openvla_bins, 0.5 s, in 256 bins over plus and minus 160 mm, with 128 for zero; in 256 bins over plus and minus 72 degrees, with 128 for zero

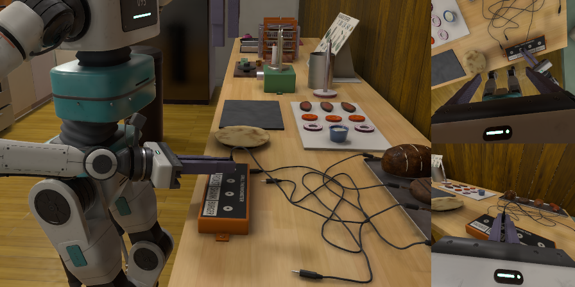R 24 45 892, 92 3 38, 35 34 -87, 10. L 23 -230 919, 0 93 36, -25 35 -90, 128. Base. Camera 438, 0 -93 -36

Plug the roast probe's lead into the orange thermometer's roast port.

128 138 132 128 128 128 1 128 128 128 128 128 128 255 128 128 128
